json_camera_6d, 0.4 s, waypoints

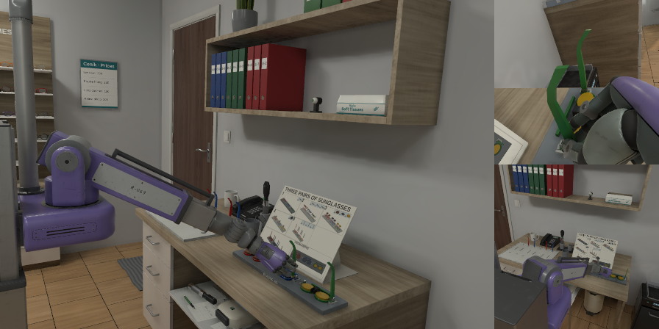R 154 346 1281, 62 58 53, 53 18 -83, 1, tips 15 38 122, 24 54 121, 6 55 123, -8 28 65, -16 31 56. Base. Camera 618, 4 -99 -15
{"arm": {"position": [0.154, 0.346, 1.281], "rotation": [0.576, -0.795, 0.191, 0.529, 0.185, -0.828], "gripper": 0.001, "thumb": [0.015, 0.038, 0.122], "index": [0.024, 0.054, 0.121], "middle": [0.006, 0.055, 0.123], "ring": [-0.008, 0.028, 0.065], "little": [-0.016, 0.031, 0.056]}, "base": [0.000, 0.000, 0.000]}

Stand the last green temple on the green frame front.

{"arm": {"position": [0.149, 0.352, 1.261], "rotation": [0.579, -0.793, 0.188, 0.521, 0.183, -0.834], "gripper": 0.000, "thumb": [0.016, 0.049, 0.118], "index": [0.022, 0.048, 0.119], "middle": [0.006, 0.050, 0.120], "ring": [-0.008, 0.028, 0.064], "little": [-0.016, 0.031, 0.057]}, "base": [0.000, 0.000, 0.000]}
